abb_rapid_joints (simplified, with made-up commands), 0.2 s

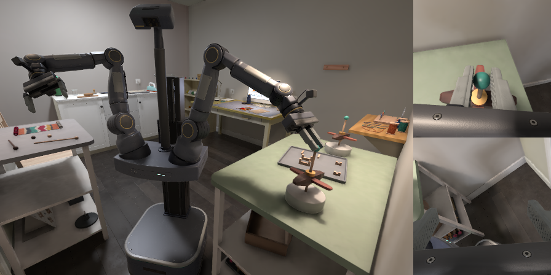R joints 25 -19 -8 104 36 83 117, 332 -291 321, 50 66 -57, 52 -75 -42, 110. L joints 64 -5 -6 101 48 29 108, 295 661 217, 62 48 -62, 61 -79 1, 20. Torso joints 434. Base. Camera 903 418 444, -92 -18 -35, -19 98 1
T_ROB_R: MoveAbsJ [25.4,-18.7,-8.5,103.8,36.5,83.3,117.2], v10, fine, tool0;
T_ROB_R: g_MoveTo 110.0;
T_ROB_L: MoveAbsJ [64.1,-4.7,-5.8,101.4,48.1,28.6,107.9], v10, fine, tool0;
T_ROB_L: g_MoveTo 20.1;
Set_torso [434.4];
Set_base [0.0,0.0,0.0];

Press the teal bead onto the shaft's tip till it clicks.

T_ROB_L: MoveAbsJ [64.0,-4.6,-5.8,101.5,48.1,28.5,107.9], v10, fine, tool0;
T_ROB_L: g_MoveTo 0.0;
Set_base [-0.1,0.0,0.0];
